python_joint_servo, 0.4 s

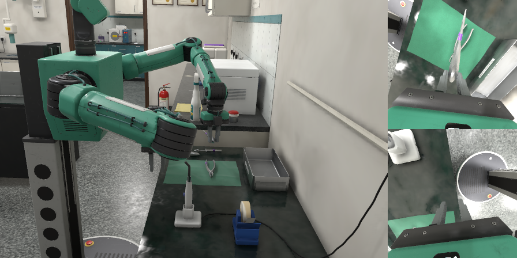R joints 83 31 -104 137 73 -84 18, 328 -86 876, 0 -1 -100, -100 -1 0, 30. L joints 106 26 -116 105 100 -69 3, 544 81 940, 0 1 -100, 94 33 0, 21. Torso joints 627. Base. Camera 495 -1203 1421, -3 95 -32, 100 4 3
right.servo_j([1.443, 0.535, -1.811, 2.393, 1.271, -1.458, 0.309])
right.gripper.move(0.030)
left.servo_j([1.859, 0.446, -2.025, 1.832, 1.747, -1.204, 0.061])
left.gripper.move(0.021)
torso.move(0.627)
base.move(0.000, 0.000, 0.000)

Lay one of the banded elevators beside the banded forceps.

right.servo_j([1.440, 0.533, -1.815, 2.390, 1.267, -1.457, 0.308])
left.servo_j([1.722, 0.334, -2.075, 1.844, 1.597, -1.103, -0.034])
left.gripper.move(0.000)
torso.move(0.629)
